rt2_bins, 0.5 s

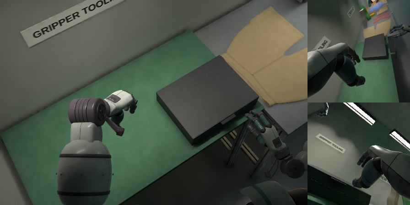R 490 -18 142, 91 28 -31, 30 9 95, 60, tips 21 18 154, 30 98 155, 5 99 154. L 510 506 443, 0 0 -100, -74 67 0, 60, tips 22 -18 153, 30 -98 155, 6 -98 155. Base. Camera -41 510 1490, 48 -10 -87, -27 -96 -4

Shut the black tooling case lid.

0 134 107 162 118 155 127 126 128 128 128 128 128 128 128 128 128 128 128 128 128 128 128 127 128 128 128 128 128 128 128 128 128 128 128 128
